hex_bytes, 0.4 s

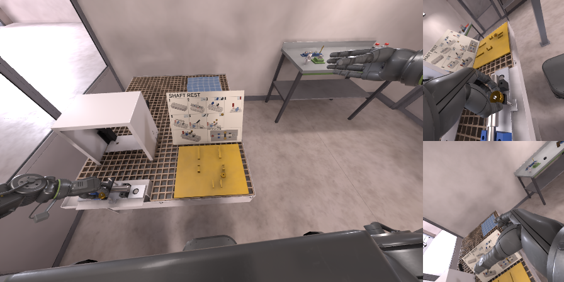R 302 145 362, -89 21 40, 44 24 87, 81, tips 13 -10 103, 18 89 104, 3 90 105, -11 90 102, -24 88 86. L -434 573 176, 0 100 0, -85 0 -52, 18, tips 11 -23 104, 21 -54 106, 2 -53 105, -9 -36 47, -18 -35 43. Base. Camera 1599, 0 79 62, 100 0 0

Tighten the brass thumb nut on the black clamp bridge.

7FE8027FB8008008000008008008008008008008008008008008008008008008008038027F9800800800BB882B94C86D8147348407CE73A853800800800800800800800800800
